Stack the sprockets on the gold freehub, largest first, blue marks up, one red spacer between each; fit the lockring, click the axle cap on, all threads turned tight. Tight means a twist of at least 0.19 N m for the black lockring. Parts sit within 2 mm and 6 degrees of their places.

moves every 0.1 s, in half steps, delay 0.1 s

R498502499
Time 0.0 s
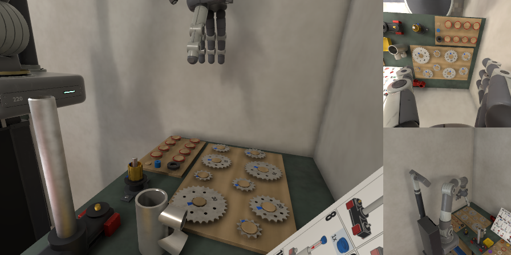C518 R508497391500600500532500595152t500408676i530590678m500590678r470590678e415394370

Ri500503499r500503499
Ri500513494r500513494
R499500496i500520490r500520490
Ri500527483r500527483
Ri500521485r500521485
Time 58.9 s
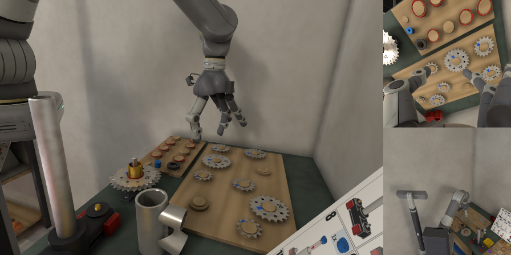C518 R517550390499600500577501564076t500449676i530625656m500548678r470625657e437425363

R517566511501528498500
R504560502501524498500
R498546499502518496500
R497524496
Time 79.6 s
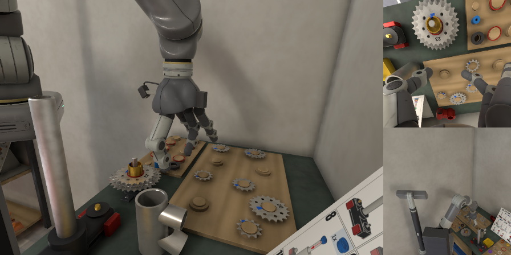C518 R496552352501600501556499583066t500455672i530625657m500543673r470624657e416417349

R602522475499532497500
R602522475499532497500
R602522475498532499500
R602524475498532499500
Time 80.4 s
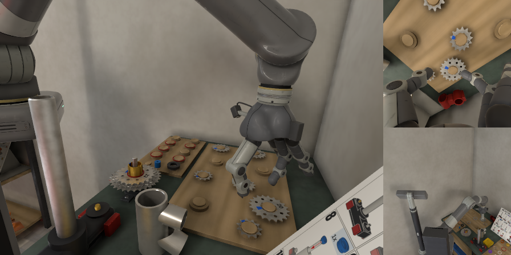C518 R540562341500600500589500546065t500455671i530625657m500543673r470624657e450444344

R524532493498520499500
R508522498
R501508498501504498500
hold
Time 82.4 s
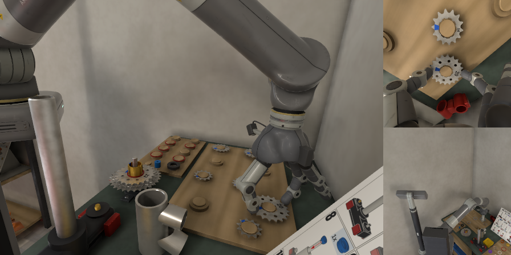C518 R545572340500600500594500534066t500455671i530625657m500543673r470624657e457454344

Rt500505492
hold
Rt500504494
Rt500502499m500499500
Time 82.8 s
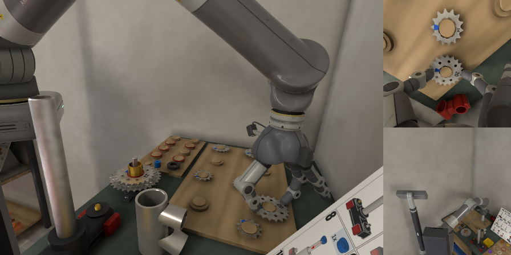C518 R545572341500600500594500534062t500459664i530625657m500544673r470624657e457454344

Rt500500505i500498502m500493499r500498502
Rt500502505i500495505m500490498r500494505
R498502499t500504503i500493506m500489498r500493506
R498500499t500506500i500492506r500492506
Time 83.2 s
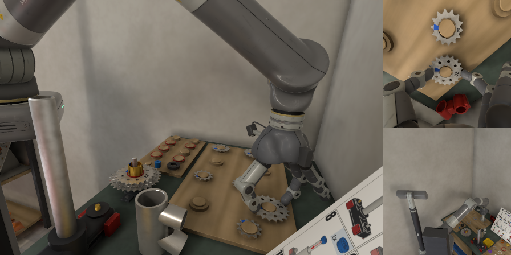C518 R545572341500600500594500534061t500457668i530621660m500541672r470621661e457454344

R498500499t500506498i500493506m500492498r500492506
R498498499i500492506m500492498r500492506
R496494498t500507498i500492505m500490498r500492505
R496488500t500508498m500489497r500493505
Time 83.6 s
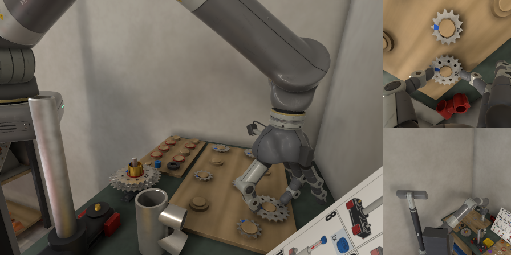C518 R545571340500600500594500534058t500458668i530612667m500539672r470611668e457454344

R490474502i500494503r500494504
R479464505500502500500i500492505r500494504
R453462511500508500500i500492505r500497502
R426466515500514500500i500493504
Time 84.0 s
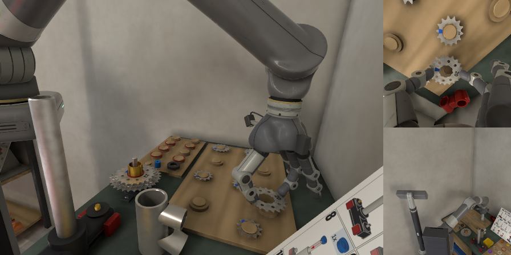C518 R542565341500600500595500533058t500458668i530603673m500539672r470604673e455449345

R408470519500516500500
R402474523500516500500
R402476523500516500500
R400476522501516503500
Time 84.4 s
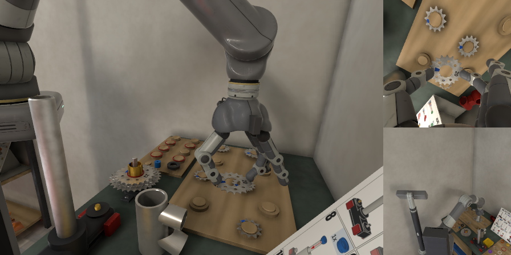C518 R522559346501600500598499521058t500458668i530598675m500539672r470603673e441433348

R399476523501514503500e442454519
R400476522501514503500
R400476522501516503500
R402476523502516501500
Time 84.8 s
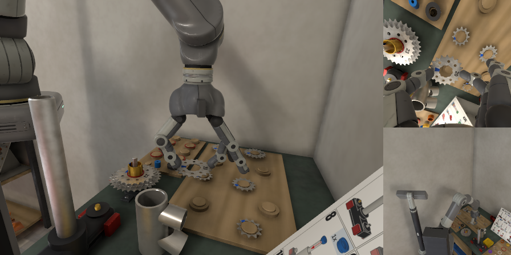C518 R500553351501600499600499510058t500458668i530598675m500539672r470603673e425421353

R402478523502514501500
R402480523501514503500
R405488522501516503500
R415500520501516503500
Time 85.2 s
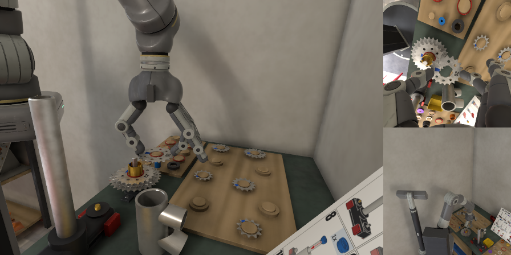C518 R479549357501600499600499498058t500458668i530598675m500539672r470603673e408411363

R442522512501514503500
R469538506502512501500
R487538502502508501500
R494528499
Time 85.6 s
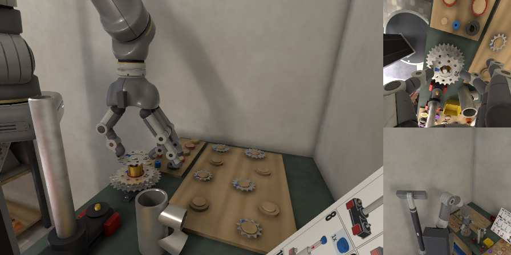C518 R468554359500600500599500487058t500458668i530598675m500539672r470603673e402409367

R496514498
R498506499
hold
hold
